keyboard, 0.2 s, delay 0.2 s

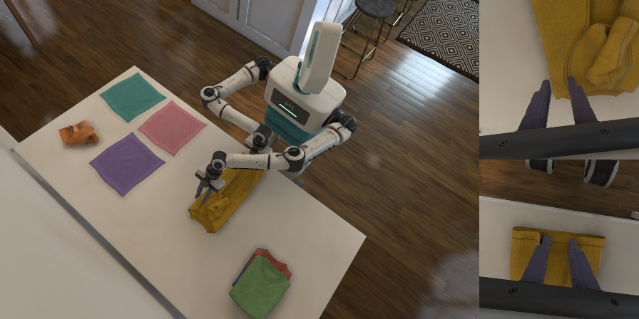R 185 1304 693, -3 100 -2, 78 1 -62, 30. L -68 1286 480, -30 90 -31, 78 4 -62, 30. Base. Camera 2128, 8 88 47, 100 -9 0

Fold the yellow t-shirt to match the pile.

R> a13 r10 w10 j1 L> d4 r8 w3 i1 q1 z10
